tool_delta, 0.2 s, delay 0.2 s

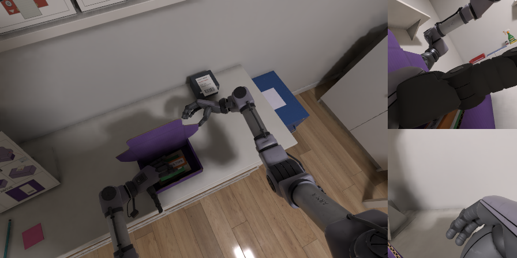R -15 698 358, -66 43 -62, -69 -1 72, 49, tips 15 15 124, 23 79 126, 5 79 125, -14 79 122, -35 79 109. L -114 804 149, 54 80 26, -58 58 -57, 79, tips 121 2 41, 25 -100 126, 5 -83 125, -14 -82 122, -41 -109 98. Base. Camera 1662, 0 91 42, 100 0 0

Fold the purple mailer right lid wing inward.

R508463514495495487501t500499500i500500500m500500500l500500500 L501505506497501498498t500501499i500499500m500505500r500505500l499497497 B500500500
